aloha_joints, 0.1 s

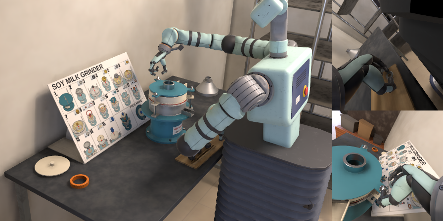R joints 84 37 -55 59 -99 83 129, 609 -56 263, -21 10 -97, 42 91 0, 20, tips 14 17 91, 14 62 92, 5 36 62. L joints 43 19 -75 109 50 -69 27, 264 -99 14, 0 0 -100, -12 99 0, 8, tips 14 -24 91, 16 -52 92, 5 -37 56. Torso joints 216. Base. Camera -315 1410 978, 45 -76 -46, -85 -53 5
[0.742, 0.332, -1.305, 1.899, 0.872, -1.204, 0.476, 0.10, 0.014, -0.024, 0.091, 0.016, -0.052, 0.092, 0.005, -0.037, 0.056, 1.464, 0.642, -0.965, 1.038, -1.730, 1.442, 2.257, 0.24, 0.014, 0.017, 0.091, 0.014, 0.062, 0.092, 0.005, 0.036, 0.062, 0.216, 0.000, 0.000, 0.000]

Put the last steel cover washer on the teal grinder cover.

[0.748, 0.333, -1.301, 1.916, 0.881, -1.223, 0.491, 0.00, 0.015, -0.032, 0.087, 0.016, -0.044, 0.088, 0.005, -0.037, 0.054, 1.464, 0.642, -0.965, 1.037, -1.730, 1.442, 2.257, 0.25, 0.014, 0.016, 0.091, 0.014, 0.062, 0.092, 0.005, 0.037, 0.062, 0.216, 0.000, 0.000, 0.000]
